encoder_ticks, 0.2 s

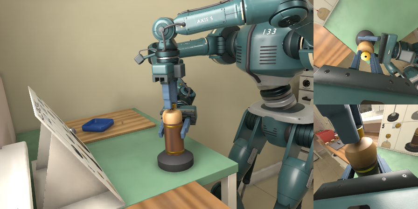R joints 90 22 -119 102 -16 -41 -64, 559 54 958, 75 61 -27, 63 -77 -1, 56. L joints 113 8 -115 64 120 -83 167, 547 42 1046, 0 -1 -100, -88 -47 1, 27. Torso joints 394. Base. Camera 966 655 1247, -50 -83 -26, -84 53 -9
3067,2303,698,3205,1865,1587,1320,56,3335,2144,745,2779,3416,1109,3948,27,394,0,0,2048

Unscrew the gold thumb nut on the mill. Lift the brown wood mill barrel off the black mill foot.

3066,2303,698,3204,1864,1587,1320,40,3336,2141,746,2774,3417,1105,3946,42,394,0,0,2048
